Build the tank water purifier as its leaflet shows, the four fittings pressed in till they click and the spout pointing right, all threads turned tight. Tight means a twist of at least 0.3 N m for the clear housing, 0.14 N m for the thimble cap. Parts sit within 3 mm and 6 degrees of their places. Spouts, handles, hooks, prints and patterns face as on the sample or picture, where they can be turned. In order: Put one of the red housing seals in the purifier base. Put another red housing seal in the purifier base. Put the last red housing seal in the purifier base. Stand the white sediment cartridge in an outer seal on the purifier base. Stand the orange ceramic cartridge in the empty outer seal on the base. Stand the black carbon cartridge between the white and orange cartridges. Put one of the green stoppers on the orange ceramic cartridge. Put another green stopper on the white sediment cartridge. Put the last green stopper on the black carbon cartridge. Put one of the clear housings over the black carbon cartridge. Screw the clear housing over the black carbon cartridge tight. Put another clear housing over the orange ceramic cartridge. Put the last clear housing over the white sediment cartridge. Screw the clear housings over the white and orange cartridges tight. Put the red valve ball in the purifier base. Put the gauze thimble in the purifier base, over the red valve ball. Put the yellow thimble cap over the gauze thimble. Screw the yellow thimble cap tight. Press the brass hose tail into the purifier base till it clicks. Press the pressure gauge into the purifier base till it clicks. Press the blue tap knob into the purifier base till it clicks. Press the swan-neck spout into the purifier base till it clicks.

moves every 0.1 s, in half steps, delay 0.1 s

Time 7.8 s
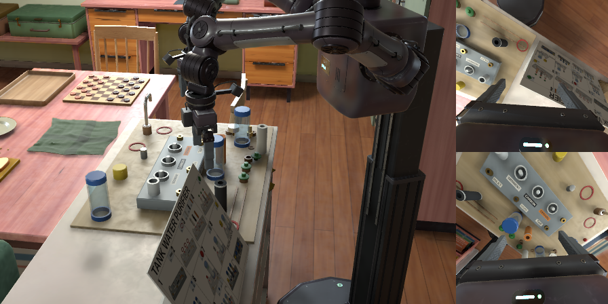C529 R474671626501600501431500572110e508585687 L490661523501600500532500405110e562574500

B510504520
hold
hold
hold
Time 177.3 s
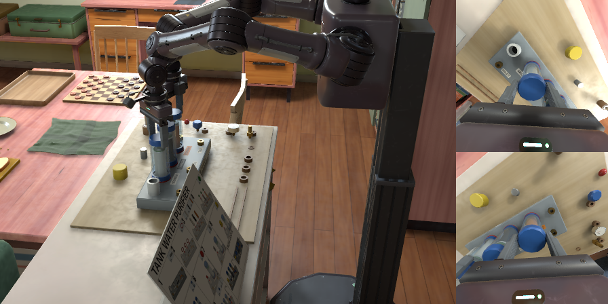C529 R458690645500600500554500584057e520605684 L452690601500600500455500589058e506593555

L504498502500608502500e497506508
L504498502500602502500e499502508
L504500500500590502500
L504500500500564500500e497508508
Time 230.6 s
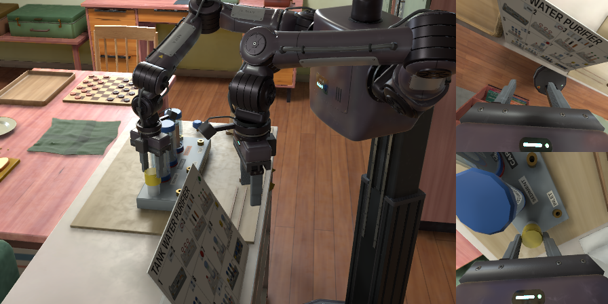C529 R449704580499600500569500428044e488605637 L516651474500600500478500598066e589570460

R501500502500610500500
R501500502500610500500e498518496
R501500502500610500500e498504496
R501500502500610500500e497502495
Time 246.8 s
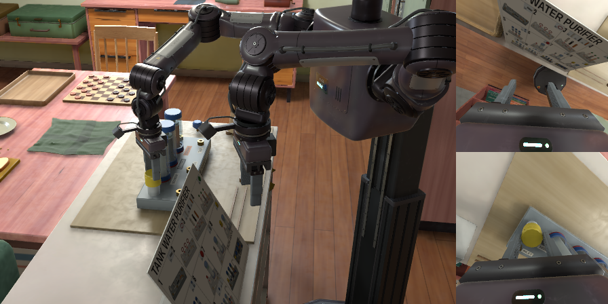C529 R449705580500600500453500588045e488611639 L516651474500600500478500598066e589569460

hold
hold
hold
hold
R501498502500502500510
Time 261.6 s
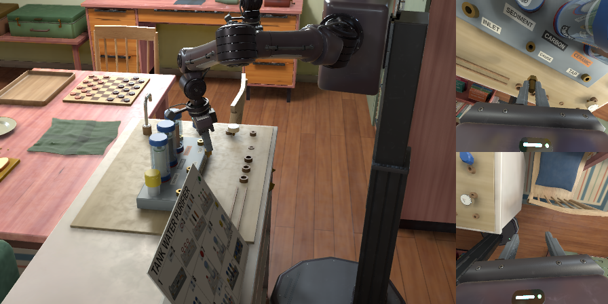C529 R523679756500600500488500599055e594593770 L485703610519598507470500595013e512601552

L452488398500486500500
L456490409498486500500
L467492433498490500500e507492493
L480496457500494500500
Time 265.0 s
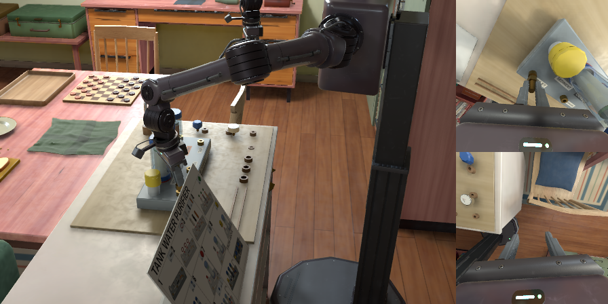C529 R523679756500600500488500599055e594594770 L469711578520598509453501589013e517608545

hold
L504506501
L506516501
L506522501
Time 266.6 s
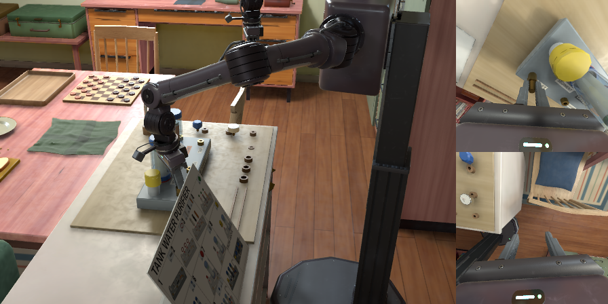C529 R523679756499600500489500599055e594594770 L469713578520598509453501588013e516609545

L500498498
hold
hold
L500496500
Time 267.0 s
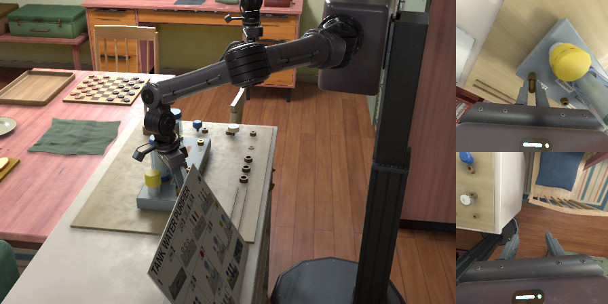C529 R523679756500600500488500599055e594594770 L469713578519598509453501588013e516609545

hold
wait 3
L500496498500500500514
hold
hold
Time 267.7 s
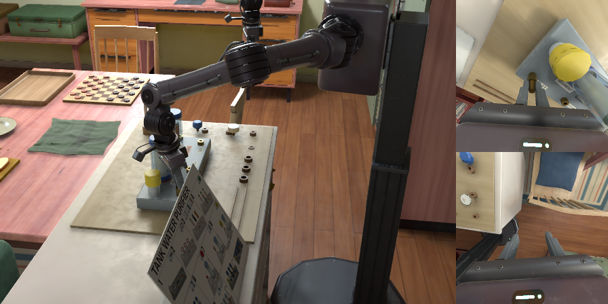C529 R523679756500600500488500599055e594594770 L469713578520598510453501588013e516609545

hold
hold
L504498501
L504488501
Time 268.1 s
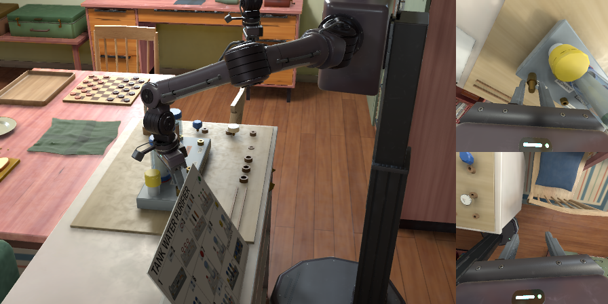C529 R523679756500600500488500599055e594594770 L469712578519598509453501588027e516609545

L504468501
L505450507500502502500
L511440520502508502500
L514446530501510504500
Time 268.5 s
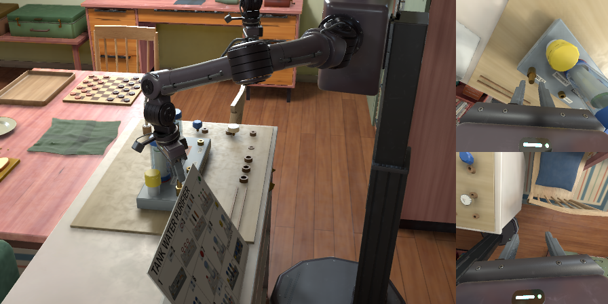C529 R523679756500600500488500599055e594594770 L470703580519598509456500590027e519606542

L513468534501510504500
R502500500 L517490549503516505533
L526502574505524507500e488490514
L535508598507532511500
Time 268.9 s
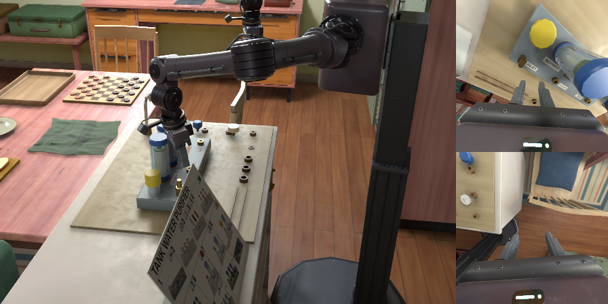C529 R523679756500600500488500599055e594594770 L473699591515598510467496594031e519604543

L539510612506536513500
L542512619506538515500
L544514619506538515500
L542516619506540515500e459500563
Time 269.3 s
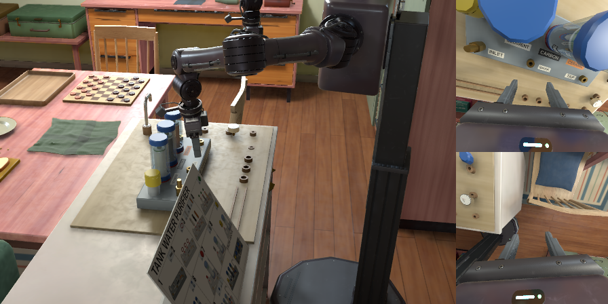C529 R523679756500600500488500599055e594594770 L482702617507599510497490599060e512604551

L542516619506540515500e457498579
L542516619504538515500e458504587
L542514619504538515500e462506596
L540514619504538515500e469504607
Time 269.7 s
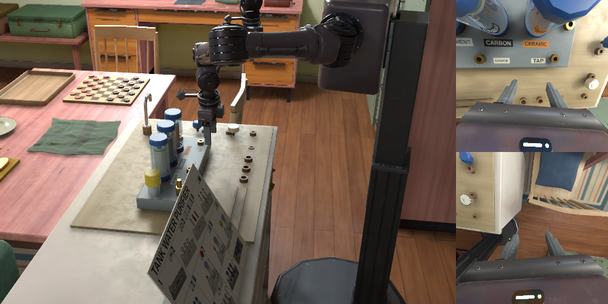C529 R523679756500600500488500599055e594593770 L491706644500599512528488595060e503604570

L540514617502540516500
L542514617502540516500
L542514617500538516500
L541514613500538516500
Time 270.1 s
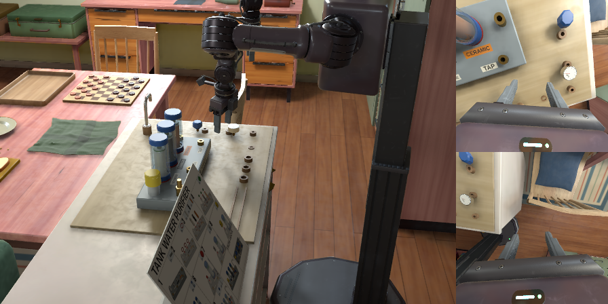C529 R523679756500600500488500599055e594594770 L500709671492599514557494582060e500606596

L537514608500536514500
L530514587498528512500
L521520553499518508500e519512569
L511520524501510504500
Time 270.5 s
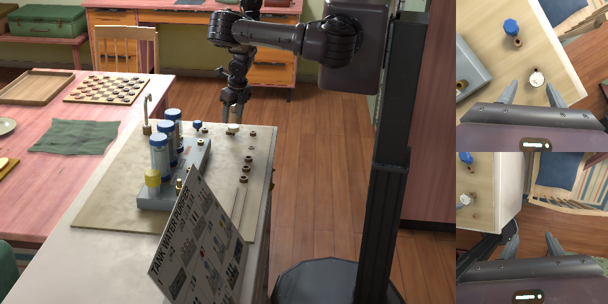C529 R523679757500600500488500599055e594594770 L506714691486598514573500568060e504609616

L503510505502504502500
L501502496
hold
hold
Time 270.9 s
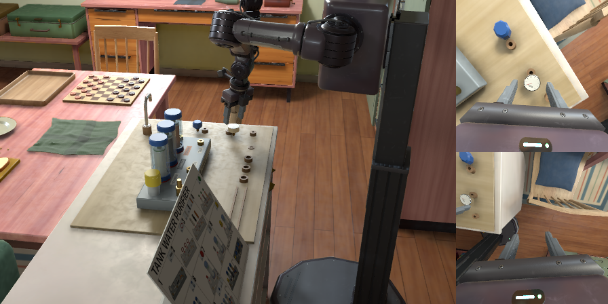C529 R523679756500600500488500599055e594593770 L507715692486598515575501567060e504610618

hold
hold
hold
hold
hold
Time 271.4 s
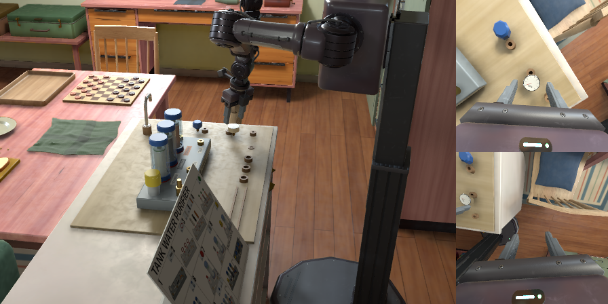C529 R523679756500600500489500599055e594593770 L507715692486598515574501567060e504610618

hold
L499500494
hold
hold
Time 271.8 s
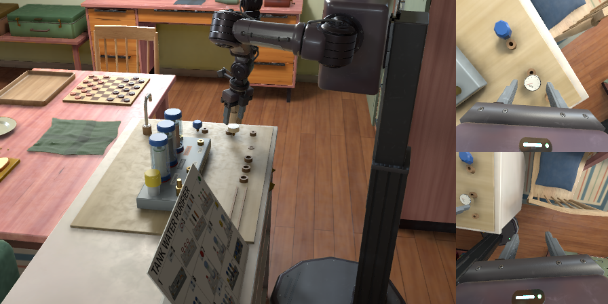C529 R523679756500600500488500599055e594593770 L506715691486598515574501567060e504610617

L503508496
L503518496
L502528498
L500534500
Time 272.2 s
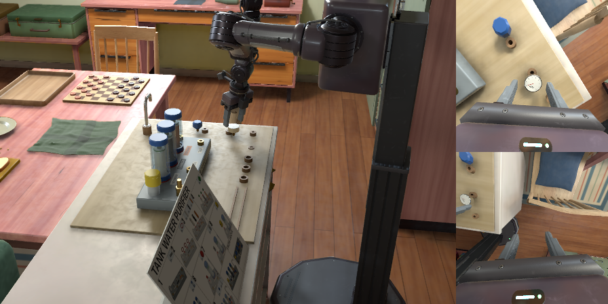C529 R523679756500600500488500599055e594593770 L507719691486598515574501567060e504612618

L500530498
L503522496
L503512496
hold
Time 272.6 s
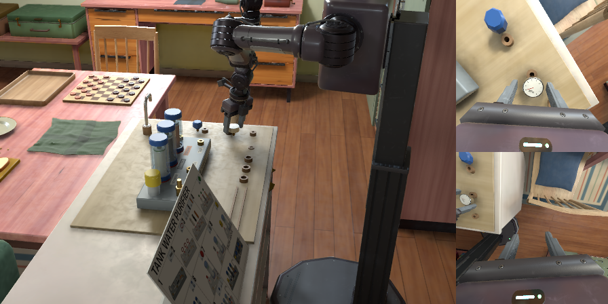C529 R523679756500600500488500599055e594593770 L507725691486598515574501567060e504616619

hold
L500498498502500500460
L500498498502500500460
L501498496500500500460
hold
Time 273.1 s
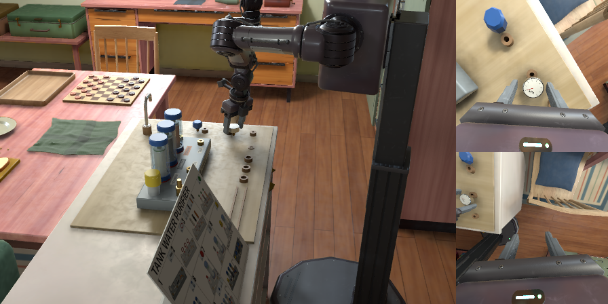C529 R523679756500600500488500599055e594593770 L507725691486598516574500567053e504616619

L502498498500500500460
L502498498500500500490
L502498498500500500490
L500498498500500500490
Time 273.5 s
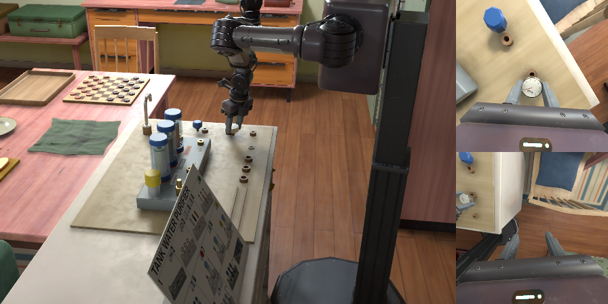C529 R523679756500600500488500599055e594593770 L506725691486598515574500567040e504616619

hold
hold
L503498496
hold
hold
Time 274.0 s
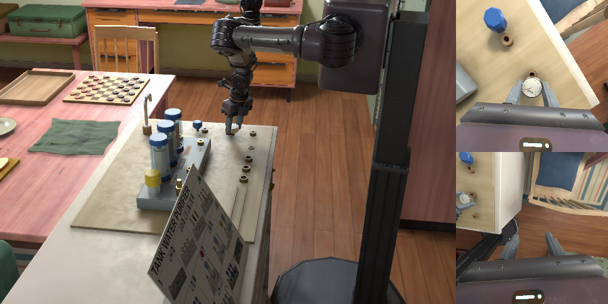C529 R523679756500600500488500599055e594593770 L507725691486598515574500567040e504616619

hold
R488508482497498504497 L501476494500498500500
R471518462497494508500 L496456485500494500500
R450530438494488513500 L484450455500484498500
R431542418491484519500 L470452423500474498500
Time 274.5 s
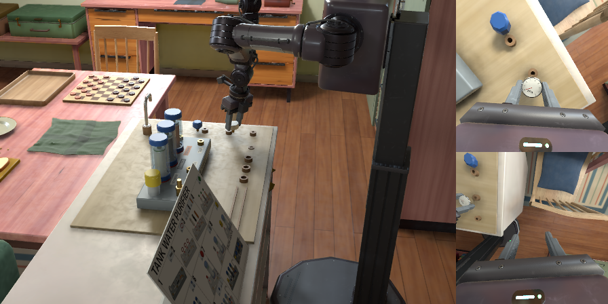C529 R518682751496600498485501599055e590595769 L506719689485598515572500569040e503611614

R420548406491484523500e444516484 L460456397499466496500e481466417
R419548404490484525500e440518482 L456464385499460496500e490470410
R418548406492482525500e438528479 L454470380498458498500
R418550406492482525500e435534475 L454474379498458500500
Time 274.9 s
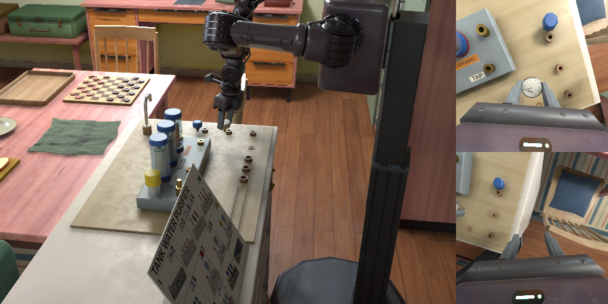C529 R500693731480597490472505596052e577599766 L496710666484598510550499586040e500604592

R418550406492484527500e434536469 L454480379498456500500
R420548406494484527500e436540465 L452486378498456500500
R422546408494484525500e433546456 L452490378500458502500
R427544415495484523500e443546458 L452494378500458502500
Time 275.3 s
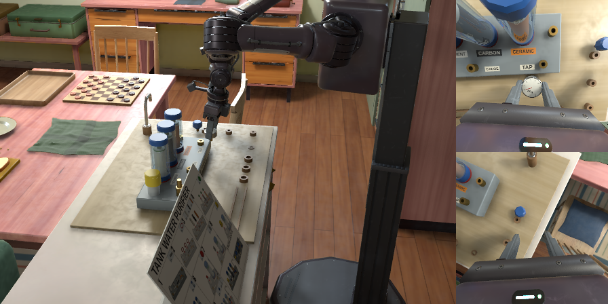C529 R482704710464592481459503591052e563607758 L485706639482598504519500598040e504602569

R450540440498490518500e458540466 L454494381500458502500
R474536470498496512500e471532474 L457494389499460504500
R489520490499498506500e486520486 L467500417499470504500
R500506500 L481510447498480502500
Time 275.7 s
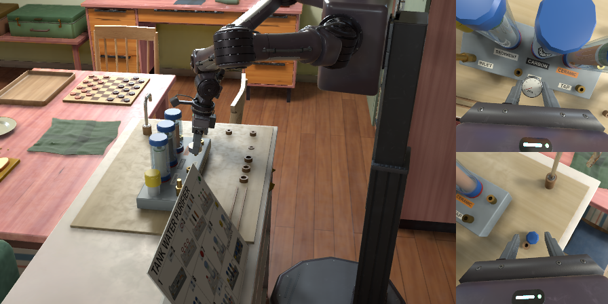C529 R472713699456587477453500588052e556614752 L475705614480598498488499599040e512603552

L493514477498490502500
L499516496
L500512502
L502508500
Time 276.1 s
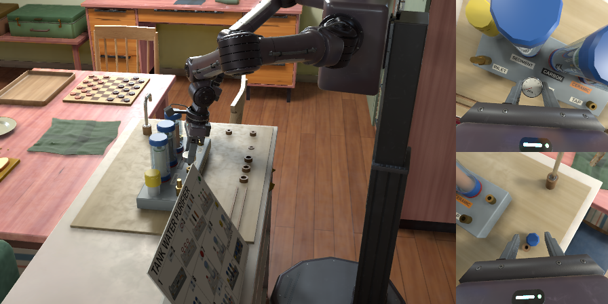C529 R472714699456587477453500588052e556614753 L473709609479598496481500598040e512605551

hold
hold
hold
L504498503
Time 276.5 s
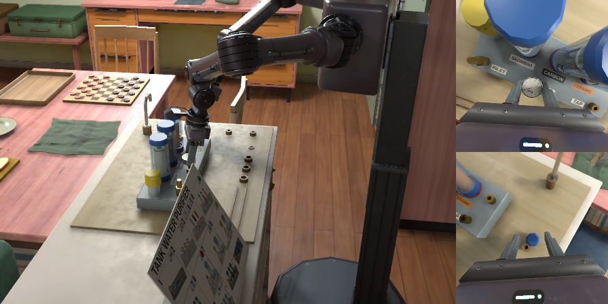C529 R472714699456587477453500588052e556614753 L473710609479598496482500598040e512605551

hold
hold
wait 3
L504496503
hold
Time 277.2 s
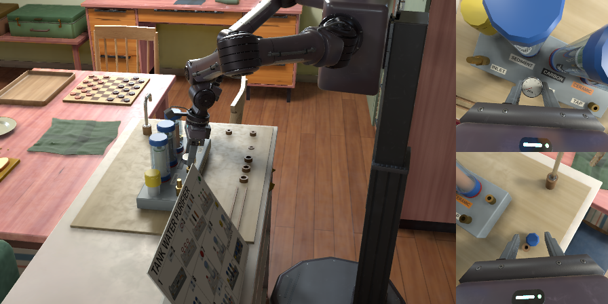C529 R472714699456587477453500588052e556614753 L473710609479598496482500598040e512605552

L504498503
hold
hold
L504500501498500500500
L504502503496500499500
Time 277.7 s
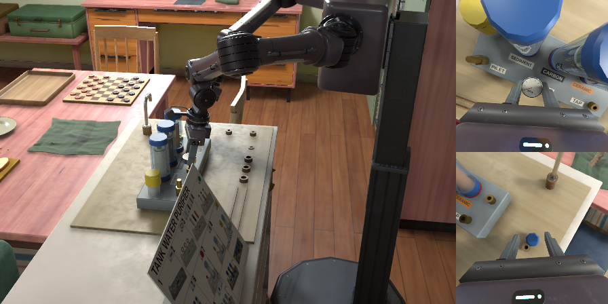C529 R472714699456587477453500588052e556614753 L473710609479598496482500598040e511605552

L502504502
L502506500
L504508501
L504506501
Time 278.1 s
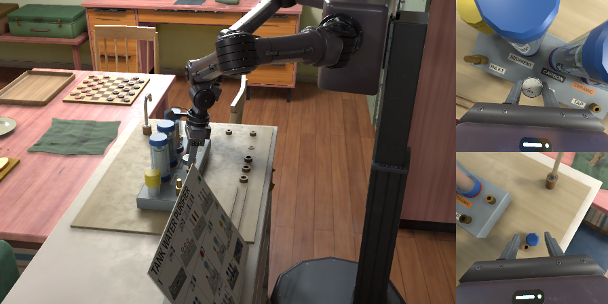C529 R472714699456587477453500588052e556614753 L473712610480598494482502598040e510606554

L504504501e498512502
hold
hold
hold
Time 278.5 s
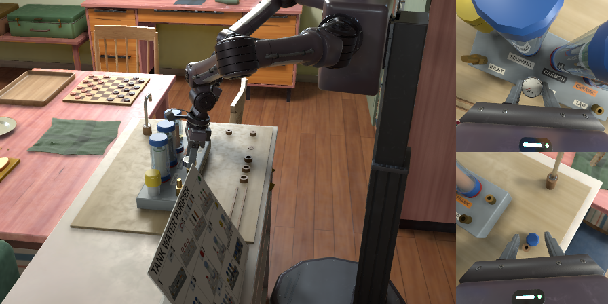C529 R472714699456587477453500588052e556614753 L473713609480598495482502598040e511607553

L504506501
L504514501
L504520501
L504524501
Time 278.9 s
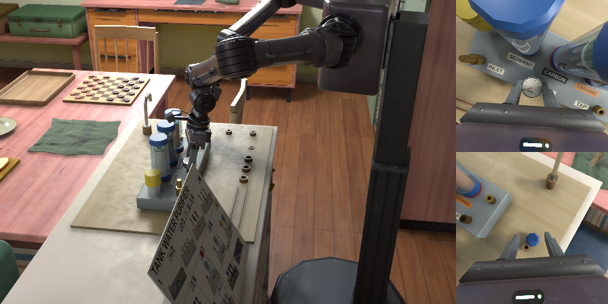C529 R472713699456587477453500588052e556614753 L473714609479598494482502598040e510608554

L504532501
L504540501
hold
L504542499
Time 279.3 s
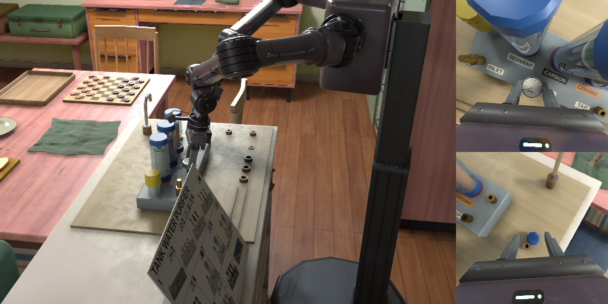C529 R473713699456586477453500588052e556614752 L473714609478597494482502598040e510608555

hold
R496502499 L496502499500500500500
hold
hold
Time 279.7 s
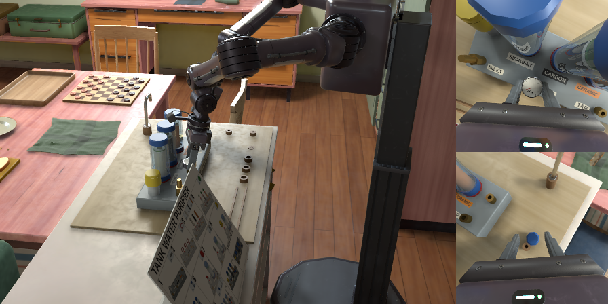C529 R472714699456587477453500588052e556615752 L473714609478597494482502598040e510609554

hold
hold
hold
L498500502
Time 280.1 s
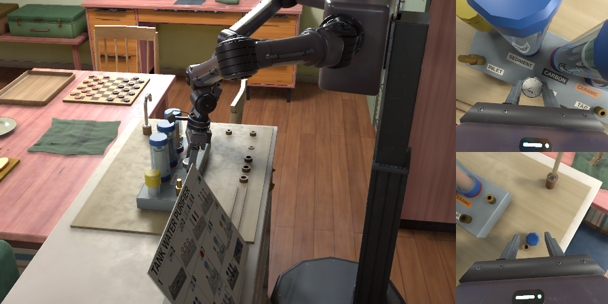C529 R472714699456587477453500588052e556614752 L473714609478597494482502598040e510608554

L500498500
R502500500 L500498500500500500500
R504510501
R506520501500502500500 L500496500500500498500
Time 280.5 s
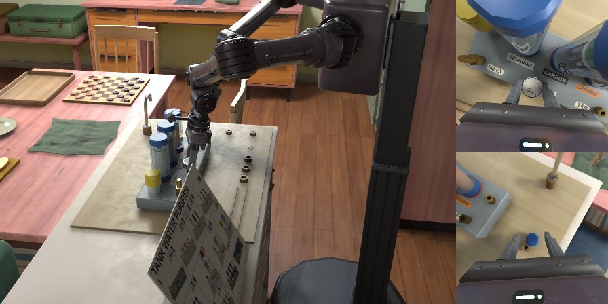C529 R472714699456587477453500588052e556615752 L473714609478597494482502598040e510608554

R506532501
R504538501
R504536501
R502528500
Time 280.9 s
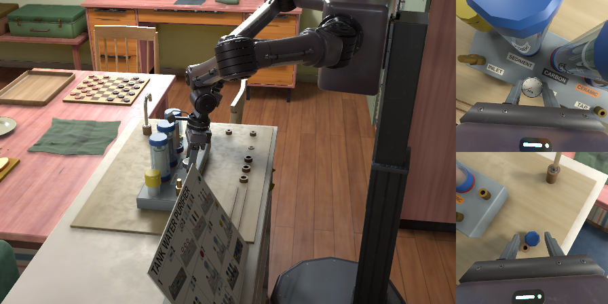C529 R473722699456587477454500589052e555620751 L473714609478597494482502598040e510608554

R502516498
hold
R504498501
hold
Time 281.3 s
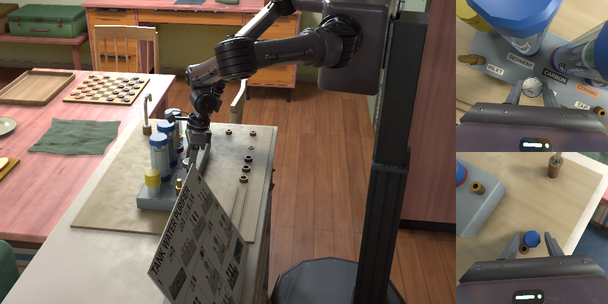C529 R473725699456587477454500589052e555621751 L473714609479597494482502598040e510608554

R502498500500500502460 L500496500500500498514
R502498500500500500460
R502500500500500500460
hold
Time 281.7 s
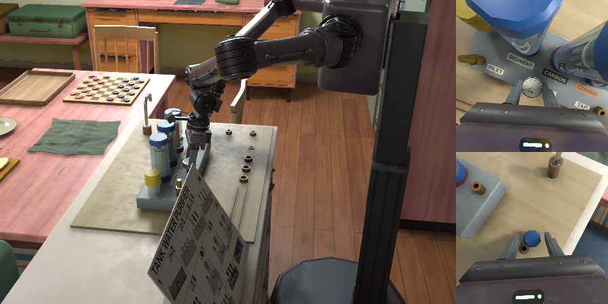C529 R473724699456587477454500589045e555621751 L473714609479598494482502598040e510608554

R504500501500500500462
hold
R504496501 L502496500
R503480496500498500500e496486497 L504478501
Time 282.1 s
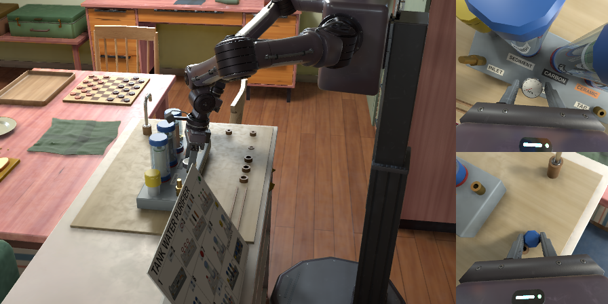C529 R473725699456587477454500589034e555621751 L473714609479598494482502598054e510608554

R502458488500496500500e494474497 L504454499
R508448459500486498500e486470488 L502424488503500494500
R515448423502472498500e477470477 L502398472504500486500
R517452393502462498500e465474463 L500390456505500480500
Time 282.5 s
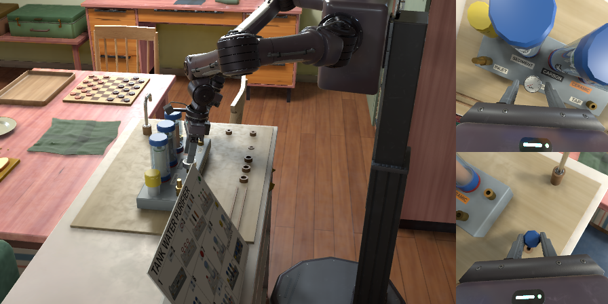C529 R473716693458587474447500585034e553614749 L472701608482598495482501598054e515602548

R515456377500456498500e459480450 L499394447505500477500e530468470
R515464375500454500500e459486444 L500416456505500478500e520464487
R516470385498458502500e462488442 L500442472504500484500e508472499
R514484411498468502500 L502470486e501484504
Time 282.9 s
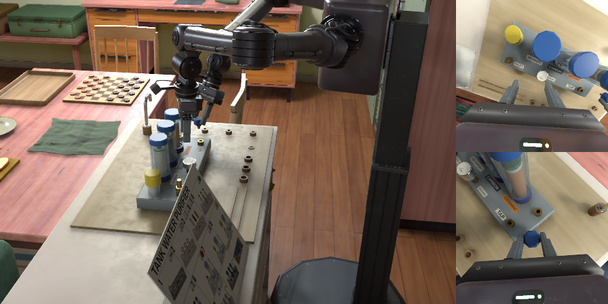C529 R477707666470587462422500562034e545610738 L472681597497600500482500598054e521596543

R510498443498478502500 L502488498500500498500e497492506
R508510473498488502500 L504498503e493500509
R505516493
R504514501
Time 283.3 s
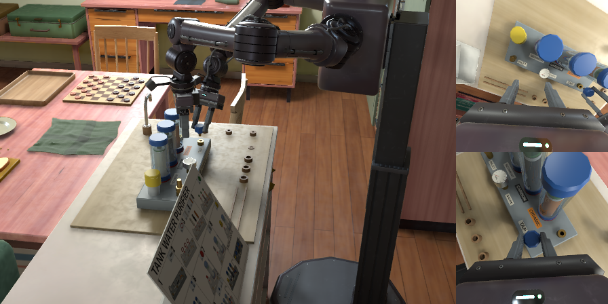C529 R478708654475587457414500551034e542611733 L472679597500600500482500598054e521595543

R502508502
hold
hold
hold
